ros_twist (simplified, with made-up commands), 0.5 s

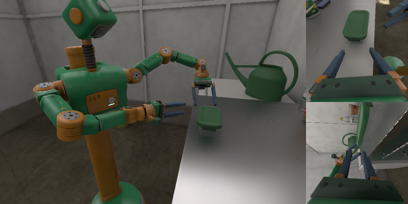R 326 270 985, 24 97 -10, -7 -9 -99, 31. L 327 426 962, 60 -50 -63, -65 -76 -2, 80. Camera 757 -179 1307, -74 52 -43, 58 81 -3

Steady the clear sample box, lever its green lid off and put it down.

right_twist: {linear: {x: 0.011, y: 0.032, z: -0.012}, angular: {x: 0.00, y: 0.00, z: 0.00}}
right_gripper: {position: 0.031}
left_twist: {linear: {x: 0.044, y: -0.039, z: -0.040}, angular: {x: -0.11, y: -0.14, z: -0.01}}
left_gripper: {position: 0.080}
